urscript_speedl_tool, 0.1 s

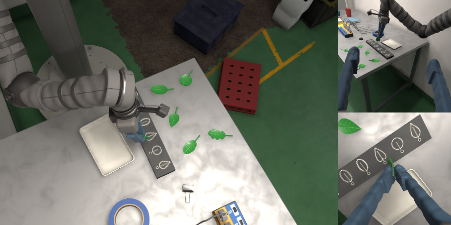R -45 940 322, 17 98 -11, 3 -11 -99, 1. L 18 726 892, -29 19 -94, -95 8 31, 124. Camera 1029, 4 92 39, 100 -4 0

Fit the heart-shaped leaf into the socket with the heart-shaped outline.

speedl(in_tool([0.007, -0.040, 0.000, -0.47, -0.10, -0.58]), a=5) # right
rq_move(255) # right
speedl(in_tool([0.000, 0.000, 0.000, 0.00, 0.00, 0.00]), a=5) # left
rq_move(0) # left
